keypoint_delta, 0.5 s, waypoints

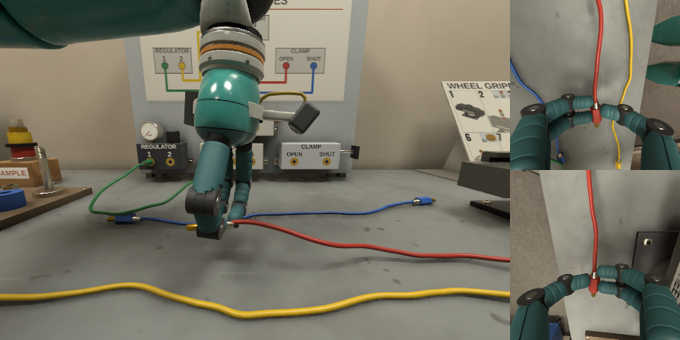R 442 99 168, 7 99 -10, -4 10 99, 8, tips 0 -14 130, 12 10 130, -12 11 131. L -34 101 184, -8 99 -10, -11 -11 -99, 8, tips 0 15 129, 12 -10 130, -12 -10 131. Base. Head 0 12. Camera 137, 0 21 98, 100 0 0

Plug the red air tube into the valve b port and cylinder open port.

R413429487480504541467497523t500507497i500495498m500494498 L472427515507503529518499511t500494498i500504499m500505498 B500500500
